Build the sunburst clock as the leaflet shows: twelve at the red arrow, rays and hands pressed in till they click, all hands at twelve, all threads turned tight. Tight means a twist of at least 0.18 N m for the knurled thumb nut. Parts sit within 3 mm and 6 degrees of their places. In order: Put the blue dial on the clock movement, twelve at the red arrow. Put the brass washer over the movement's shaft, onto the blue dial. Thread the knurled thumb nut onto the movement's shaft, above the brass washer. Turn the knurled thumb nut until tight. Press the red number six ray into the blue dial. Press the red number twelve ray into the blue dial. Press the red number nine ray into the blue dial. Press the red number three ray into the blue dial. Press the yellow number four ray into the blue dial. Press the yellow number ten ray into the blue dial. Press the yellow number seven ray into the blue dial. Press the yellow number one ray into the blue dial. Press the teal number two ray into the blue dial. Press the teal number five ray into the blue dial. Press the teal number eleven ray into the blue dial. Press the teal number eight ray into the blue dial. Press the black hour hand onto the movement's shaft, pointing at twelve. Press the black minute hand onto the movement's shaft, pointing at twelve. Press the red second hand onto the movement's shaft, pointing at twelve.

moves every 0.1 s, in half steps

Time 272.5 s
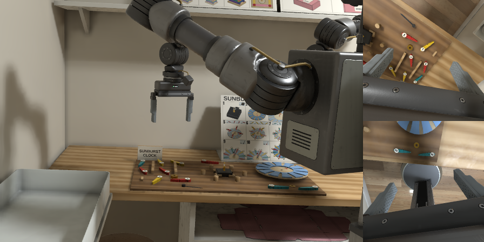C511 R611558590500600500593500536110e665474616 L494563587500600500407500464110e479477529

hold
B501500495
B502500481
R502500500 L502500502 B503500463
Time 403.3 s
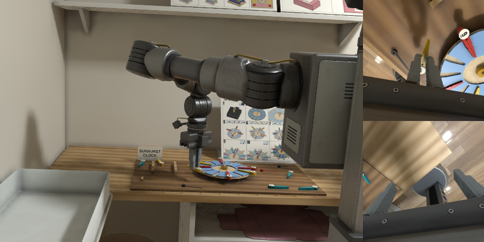C511 R682558603500600500589500455110e737473578 L518606600500600500581500559011e474513565

L563500509500616500500e536486549
L561500509500614500500e542488550
L557502508500614500500
L549502509500608500500
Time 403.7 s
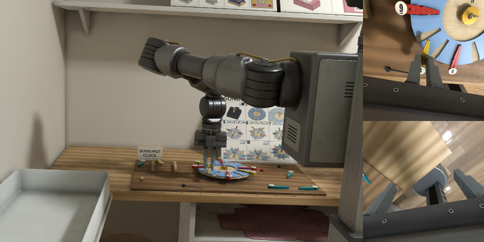C511 R683559603500600500589500455110e737473578 L530606602500600500598500481011e482510575

L538508504500576500500
L528512503500542498500
L516510503500516498500
hold
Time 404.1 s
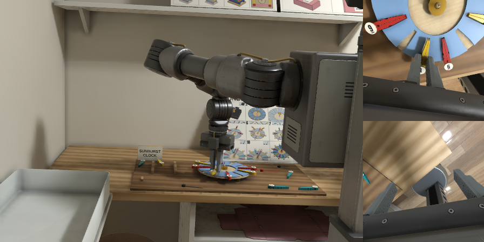C511 R682558603500600500589500455110e737473578 L535608603500600500589500455011e486511580

L500500500
L498500498500500500500
hold
L500500500
hold
L500502500
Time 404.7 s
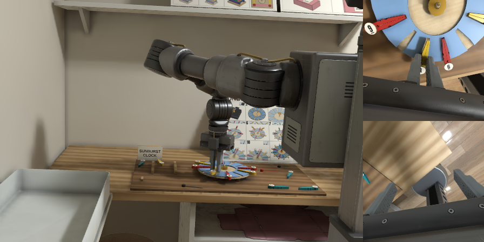C511 R682558603500600500589500455110e737473578 L535608603500600500589500455011e486512580

L500508498
L498512498
L498514500
L498510500
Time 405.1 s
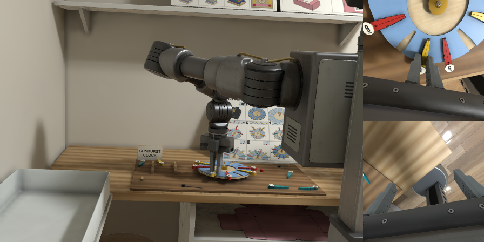C511 R682558603500600500589500455110e737473578 L535610603500600500589500455011e486513580

L500506500
L500502500500500500511
hold
hold
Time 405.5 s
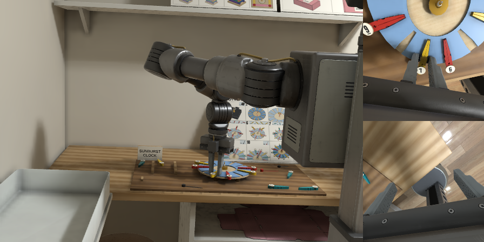C511 R683558603500600500589500455110e737473578 L535611603500600500589500455023e486513580

hold
L500496500
L502488500
L502486500500500500477
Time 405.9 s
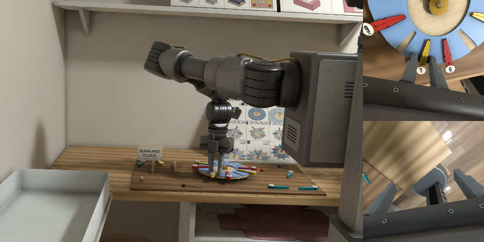C511 R682558603500600500589500455110e737473578 L535610603500600500589500455022e486513580

hold
hold
hold
hold
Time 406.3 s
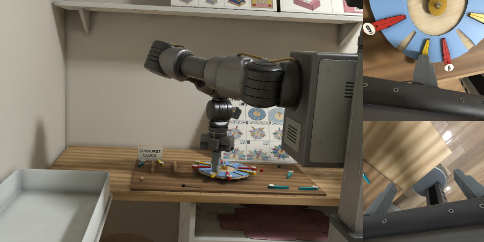C511 R682558603500600500589500455110e737473578 L535609603500600500589500455000e486512580

hold
L500504500
L500512500
L500518500
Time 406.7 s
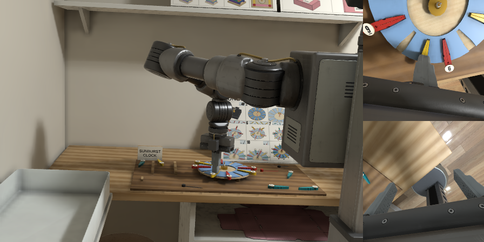C511 R683558602500600500589500455110e737473578 L535610603500600500589500455000e486513580

L500522500
L500526500
hold
L500520500
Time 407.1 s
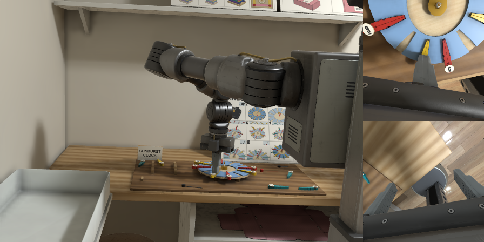C511 R683558602500600500589500455110e737473579 L535610603500600501589500455000e486513580

L500514500e502498502
L500506500e506496503
L500498500500500500500
L500494500500500500523
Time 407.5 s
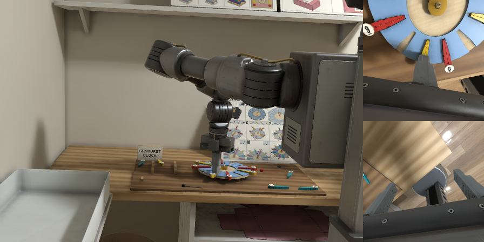C511 R683559603500600500589500455110e737473578 L535610603500600500589500455000e487512580

hold
hold
hold
hold
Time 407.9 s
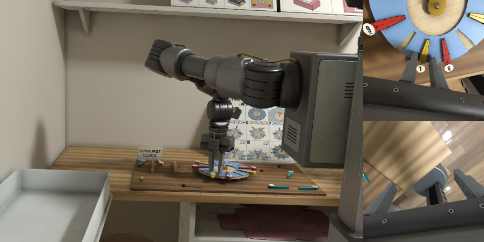C511 R683558603500600500589500455110e737473578 L535609603500600500589500455023e487512580

hold
L500504500
L500510500
L500510500
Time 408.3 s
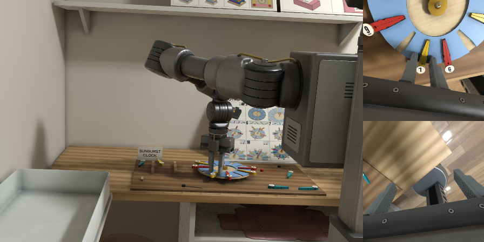C511 R682558603500600500589500455110e737473578 L535611603500600500589500455023e487512580

hold
hold
L500500500500500500484
hold
hold
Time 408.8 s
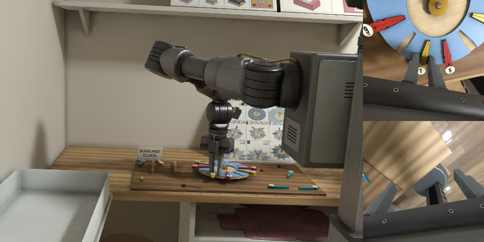C511 R682558603500600500589500455110e737473578 L535611603500600500589500455012e487513580

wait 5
L500498500
L500494500
hold
hold
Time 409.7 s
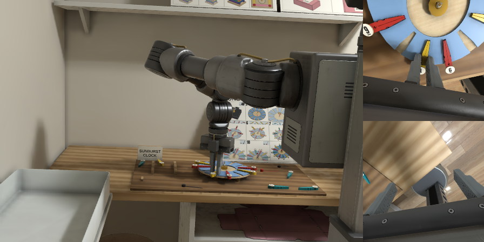C511 R682558603500600500589500455110e737473578 L535610603500600500589500455011e487512580

hold
L500502500502500500511
L500504500
hold
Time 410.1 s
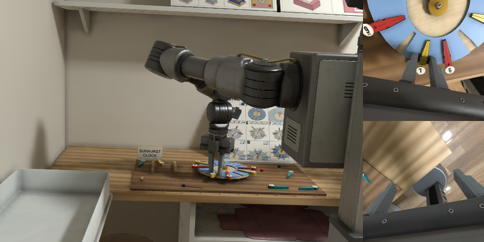C511 R682558603500600500589500455110e737473578 L535611603500600500589501455022e487513580

hold
hold
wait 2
L495482503
L486466512500496500500
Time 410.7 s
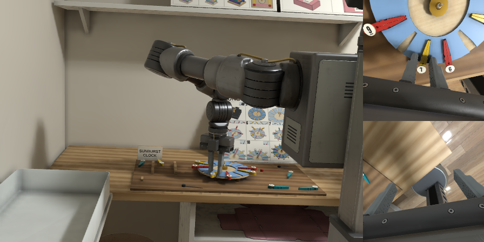C511 R682559603500600500589500455110e737473578 L535609603500600501589500455022e486512580

L454468541500480500500
L423484568498464500500
L404494587498456500500
L400500588500456500500
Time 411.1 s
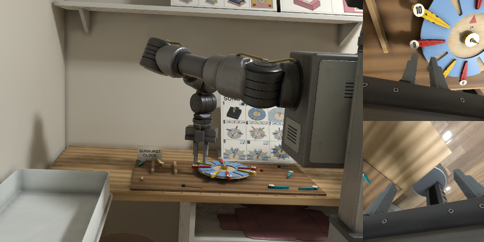C511 R682558603500600500589500455110e737473578 L519605617500600500598500478022e483510576

L399500590502456500500e507502507
L399500590502456500500
L401498591502456502500
L402502589500456502500
